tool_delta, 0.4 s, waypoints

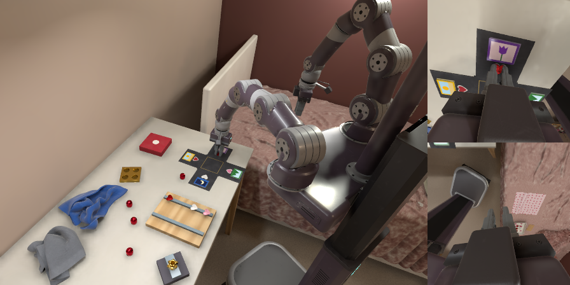R 437 640 1037, 0 100 0, 19 0 98, 20. L 104 900 1018, 0 100 0, 93 0 -37, 12. Base. Camera 1676, 6 63 77, 100 -9 0

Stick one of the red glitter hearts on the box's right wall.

R500500500500500500500 L500500498500500500500 B500500500
